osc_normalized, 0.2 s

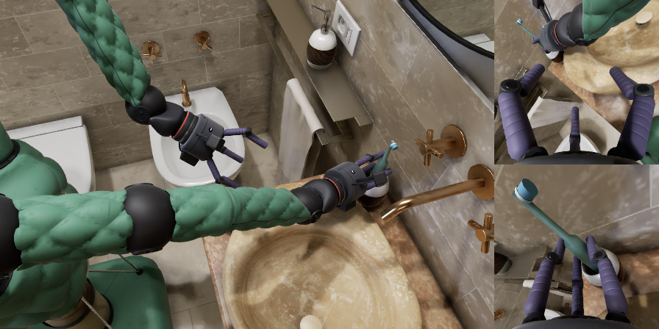R 889 -86 140, 92 32 -21, 31 -95 -7, 36. L 585 -51 211, 73 -43 -54, -55 -83 -9, 102. Camera 446 -506 893, 16 55 -82, 96 -28 0

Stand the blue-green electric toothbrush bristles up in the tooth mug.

[-0.004, -0.001, -0.020, 0.000, 0.000, 0.000, 1.00, 0.000, 0.000, 0.000, 0.000, 0.000, 0.000, -1.00]
